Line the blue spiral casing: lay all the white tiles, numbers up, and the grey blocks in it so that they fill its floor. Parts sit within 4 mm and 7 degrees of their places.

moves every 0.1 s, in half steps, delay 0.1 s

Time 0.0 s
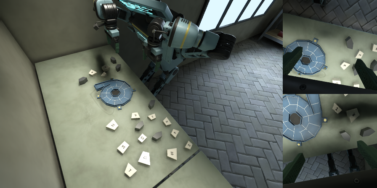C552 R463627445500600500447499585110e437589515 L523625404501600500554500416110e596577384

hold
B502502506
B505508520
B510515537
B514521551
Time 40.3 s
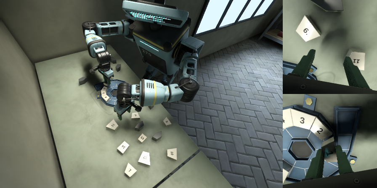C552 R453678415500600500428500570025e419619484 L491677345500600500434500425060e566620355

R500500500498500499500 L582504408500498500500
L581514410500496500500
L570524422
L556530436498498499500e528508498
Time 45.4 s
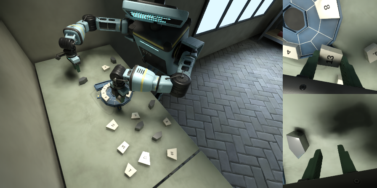C552 R392677442500600500428500570033e410620517 L477674377500600500579500438042e555616359

L433500605501416498500e420488550
L432498606500416500500e416490559
L432502606500416500500e419496566
L432506606502416501500e422500572
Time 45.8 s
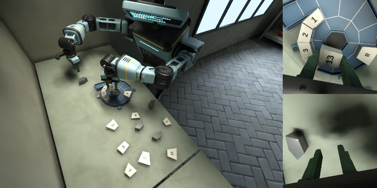C552 R392677442500600500428500570033e410621517 L462674400501600500600499497042e536615370

L439514594502426501500
L449524579500438500500
L464526556500456500500
L481516528500476500500
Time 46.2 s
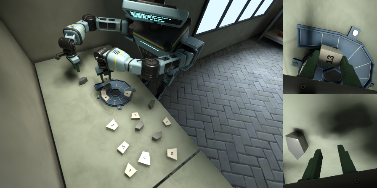C552 R392677442500600500428500570033e410620517 L449678420500600500587500550042e519617389

L493508510502488501500
hold
hold
hold
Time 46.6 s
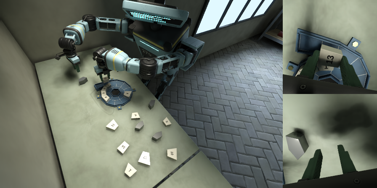C552 R392677442500600500428500570033e410620517 L448679422500600500584500554042e518618390

hold
L499502497
L498506496500502500500
L499512497
L500514500
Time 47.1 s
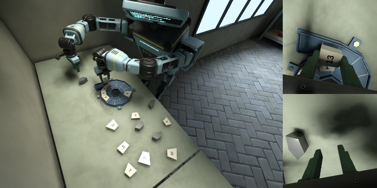C552 R392677442500600500428500570033e410620517 L448681421500600500585500553042e518619389

L500516500
L500516500
L500518500
L500518500
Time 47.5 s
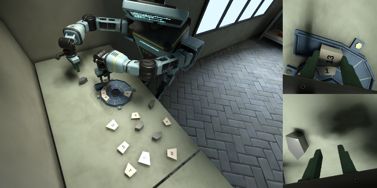C552 R392677442500600500428500570033e410620517 L448685421500600500585500553042e518621390

L500514500
L500510500
L502506501
L502502501500500500510
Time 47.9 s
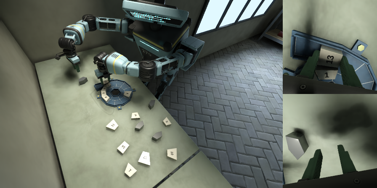C552 R392677442500600500428500570033e410620517 L448687421500600500585500553043e518623390

L500502500500500500509
hold
hold
L500498500
L500490500e500486500
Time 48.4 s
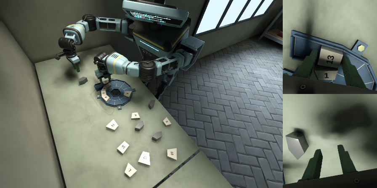C552 R392677442500600500428500570033e410620517 L448688421500600500585500553052e518623390

L501478498
L508460496
L518450488500500500503
L539462471
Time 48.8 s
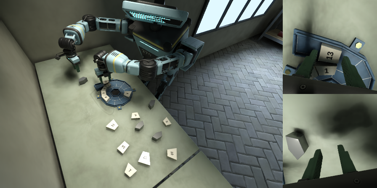C552 R392677442500600500428500570033e410621517 L449681420500600500585500553052e519618387

L562482455
L583492438e572486423
L594498429500502500500e586486420
L598500427e594488426
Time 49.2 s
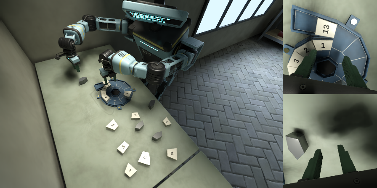C552 R392677442500600500428500570033e410621517 L461677412500600500585500553055e530615376

L601502426
L601500426498502499500
L601502426
L599500425e613500458
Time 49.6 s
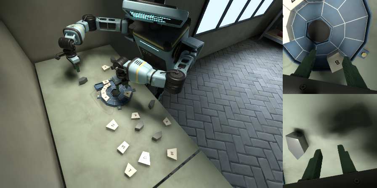C552 R392677442500600500428500570033e410620517 L483677396499600500585501552055e552614361

L602500424e619498467
L601500426e619500477
L599500425500502500500e620506487
L599500425e620506497
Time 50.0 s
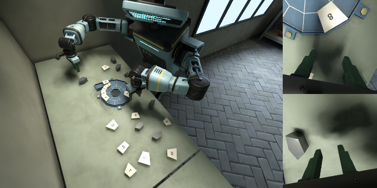C552 R392677442500600500428500570033e410621517 L506677380499600500586501552055e578614353

L599500425
L598502427
L599502429499502497500
L598504427498502499500
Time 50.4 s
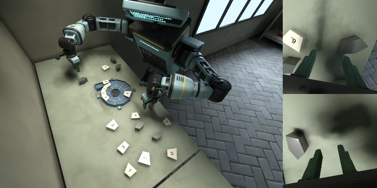C552 R392677442500600500428500570033e410620517 L531677361499600500586500551055e611617356

L594512429
L584524436
L567532449
L541526468
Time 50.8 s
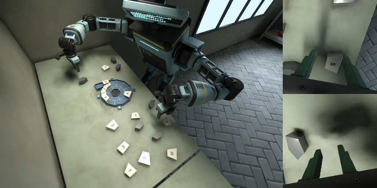C552 R392677442500600500428500570033e410620517 L549680349500600500587500550055e625621362

L519516486
L506508495
L501502498
hold
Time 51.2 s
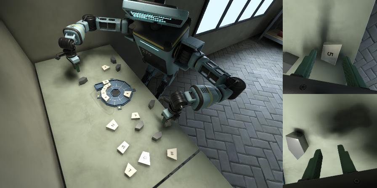C552 R392677442500600500428500570033e410620517 L555684344500600500586500550055e630622364

hold
L499502502500502500500
L499506502
L500512500
L500516500
L500518500
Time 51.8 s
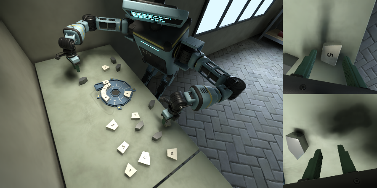C552 R392677442500600500428500570033e410620517 L555686344500600500587500549055e629623364

L500518500
L498514499
L498508499
hold
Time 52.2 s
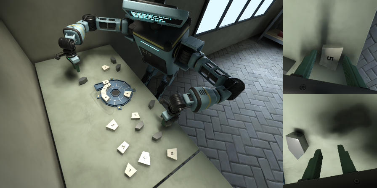C552 R392677442500600500428500570033e410620517 L555689344500600500587500549055e629623364

hold
L500500500500500500460
L500500500500500500460
L500500500500500500460
